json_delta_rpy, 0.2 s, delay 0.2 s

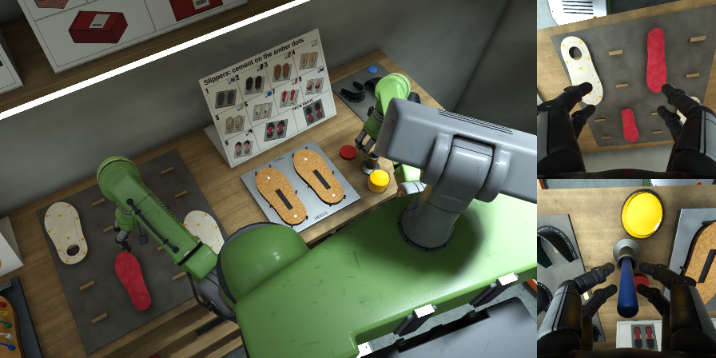R 532 -300 91, 3 1 -100, -20 98 0, 34, tips 18 -24 147, 18 26 147, -18 22 146, -18 -22 147. L 421 390 181, 0 -1 -100, -1 100 -1, 96, tips 19 56 147, 18 -56 146, -18 -56 147, -18 56 147. Base. Camera -146 271 1192, 51 -18 -84, -33 -94 0

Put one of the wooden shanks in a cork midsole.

{"right": {"position": {"x": -0.2, "y": 0.7, "z": 6.3}, "grip": 0.25}}
